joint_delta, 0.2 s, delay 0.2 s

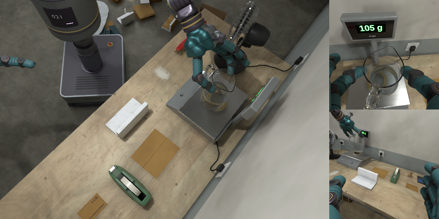R joints 33 41 12 115 77 57 -78, 703 -73 366, 41 90 -16, 91 -39 16, 202, tips 0 -119 232, 37 116 235, 0 116 235, -37 116 235. L joints -11 37 -64 109 141 20 -39, 712 754 361, 60 49 -63, 64 -77 1, 90, tips 0 59 232, 37 -124 232, 0 -59 234, -37 -124 232. Torso joints 245. Camera 1146 442 1166, -36 8 -93, 8 100 6

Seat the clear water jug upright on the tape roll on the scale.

R501501500499499502501500 L542515512486512512496485t500472494i500500500m500542490r500500500
